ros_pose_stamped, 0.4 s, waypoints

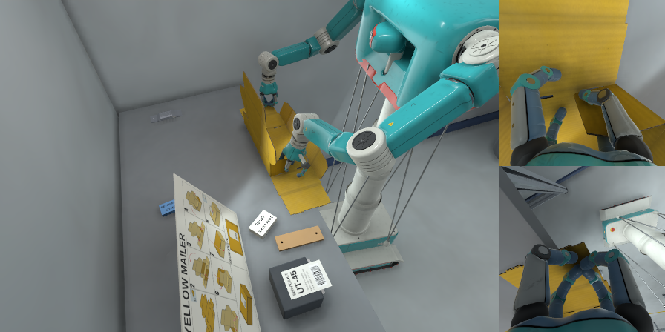R 413 -325 8, 1 8 -100, -49 87 7, 11, tips 0 -17 114, 6 0 109, 0 7 110, -6 0 109. L 431 87 23, 26 2 -96, 60 78 18, 35, tips 0 3 121, 46 0 121, 0 -45 122, -11 0 124. Base. Camera 649 799 891, -7 -66 -75, -98 17 -6
right_pose: {position: {x: 0.4126, y: -0.3249, z: 0.0075}, orientation: {x: -0.254, y: 0.966, z: 0.040, w: 0.015}}
right_gripper: {position: 0.0106}
right_thumb: {thumb_x: 0.0000, thumb_y: -0.0168, thumb_z: 0.1142}
right_index: {index_x: 0.0063, index_y: 0.0000, index_z: 0.1095}
right_middle: {middle_x: 0.0000, middle_y: 0.0072, middle_z: 0.1098}
right_ring: {ring_x: -0.0064, ring_y: 0.0000, ring_z: 0.1094}
left_pose: {position: {x: 0.4311, y: 0.0870, z: 0.0227}, orientation: {x: 0.326, y: 0.936, z: 0.054, w: 0.121}}
left_gripper: {position: 0.0351}
left_thumb: {thumb_x: 0.0000, thumb_y: 0.0031, thumb_z: 0.1209}
left_index: {index_x: 0.0464, index_y: 0.0000, index_z: 0.1213}
left_middle: {middle_x: 0.0000, middle_y: -0.0453, middle_z: 0.1220}
left_ring: {ring_x: -0.0110, ring_y: 0.0000, ring_z: 0.1245}
base: {forward: 0.0000, left: 0.0000, turn_left: 0.000}

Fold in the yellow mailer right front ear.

right_pose: {position: {x: 0.3999, y: -0.3277, z: 0.0033}, orientation: {x: -0.243, y: 0.969, z: 0.039, w: 0.018}}
right_gripper: {position: 0.0903}
right_thumb: {thumb_x: 0.0000, thumb_y: -0.0565, thumb_z: 0.1231}
right_index: {index_x: 0.0463, index_y: 0.0000, index_z: 0.1236}
right_middle: {middle_x: 0.0000, middle_y: 0.0463, middle_z: 0.1235}
right_ring: {ring_x: -0.0516, ring_y: 0.0000, ring_z: 0.1227}
left_pose: {position: {x: 0.4321, y: 0.0897, z: 0.0108}, orientation: {x: 0.320, y: 0.937, z: 0.058, w: 0.125}}
left_gripper: {position: 0.0182}
left_thumb: {thumb_x: 0.0000, thumb_y: -0.0082, thumb_z: 0.1134}
left_index: {index_x: 0.0468, index_y: 0.0000, index_z: 0.1231}
left_middle: {middle_x: 0.0000, middle_y: -0.0466, middle_z: 0.1230}
left_ring: {ring_x: 0.0037, ring_y: 0.0000, ring_z: 0.1170}
base: {forward: 0.0001, left: 0.0000, turn_left: 0.000}
